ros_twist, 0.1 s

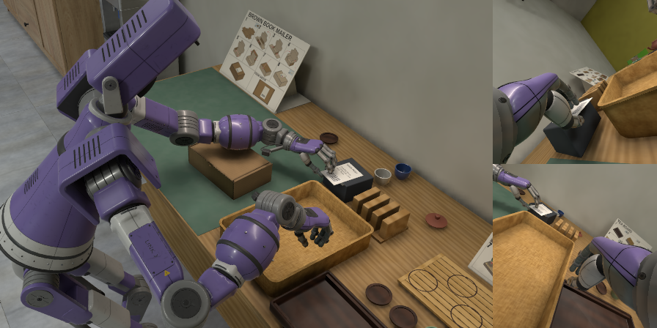R 520 -261 958, 13 4 -99, 96 26 14, 12, tips 15 33 125, 21 60 126, 4 61 125, -12 61 121. L 720 77 882, 48 -52 -71, -48 52 -71, 24, tips 15 -27 124, 21 -66 125, 4 -66 125, -13 -67 122. Base. Camera 69 -1093 1894, 25 76 -60, 96 -28 4

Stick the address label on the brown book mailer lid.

right_twist: {linear: {x: 0.000, y: 0.000, z: 0.000}, angular: {x: 0.00, y: 0.00, z: 0.00}}
right_gripper: {position: 0.012}
right_thumb: {thumb_x: 0.000, thumb_y: 0.000, thumb_z: 0.000}
right_index: {index_x: 0.000, index_y: 0.000, index_z: 0.000}
right_middle: {middle_x: 0.000, middle_y: 0.000, middle_z: 0.000}
right_ring: {ring_x: 0.000, ring_y: 0.000, ring_z: 0.000}
left_twist: {linear: {x: 0.000, y: 0.000, z: 0.000}, angular: {x: 0.00, y: 0.00, z: 0.00}}
left_gripper: {position: 0.024}
left_thumb: {thumb_x: 0.000, thumb_y: 0.000, thumb_z: 0.000}
left_index: {index_x: 0.000, index_y: 0.000, index_z: 0.000}
left_middle: {middle_x: 0.000, middle_y: 0.000, middle_z: 0.000}
left_ring: {ring_x: 0.000, ring_y: 0.000, ring_z: 0.000}
cmd_vel: {linear: {x: 0.000, y: 0.000}, angular: {z: 0.00}}
